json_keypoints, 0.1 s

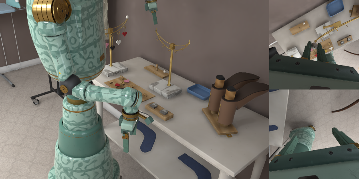R 371 -296 99, 0 0 -100, 0 -100 0, 110. L 315 447 403, 21 6 -97, 25 -97 0, 19. Base. Camera 619 -1220 881, -21 85 -49, 97 26 2
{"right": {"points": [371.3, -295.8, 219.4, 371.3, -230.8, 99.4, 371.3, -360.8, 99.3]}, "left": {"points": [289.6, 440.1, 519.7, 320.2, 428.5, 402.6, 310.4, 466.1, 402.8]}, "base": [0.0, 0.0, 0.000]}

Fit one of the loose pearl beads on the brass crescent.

{"right": {"points": [371.6, -295.6, 219.3, 371.5, -230.6, 99.4, 371.6, -360.6, 99.3]}, "left": {"points": [286.7, 438.1, 512.1, 315.7, 433.6, 395.3, 311.2, 453.1, 395.1]}, "base": [0.1, 0.1, 0.000]}
